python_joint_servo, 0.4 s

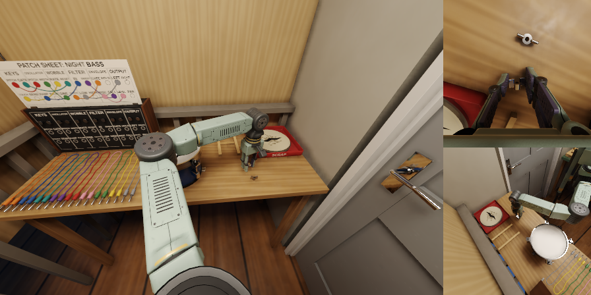R joints -16 98 89 95 82 90 91, 681 -285 22, 0 0 -100, -17 99 0, 32. Torso joints 612. Head -16 39. Camera 239 -24 533, 75 -21 -63, -28 -96 0
arm.servo_j([-0.271, 1.717, 1.559, 1.650, 1.424, 1.572, 1.593])
arm.gripper.move(0.032)
torso.move(0.612)
head.move(-0.280, 0.680)

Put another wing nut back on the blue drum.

arm.servo_j([-0.404, 1.751, 1.479, 1.798, 1.459, 1.456, 1.248])
arm.gripper.move(0.027)
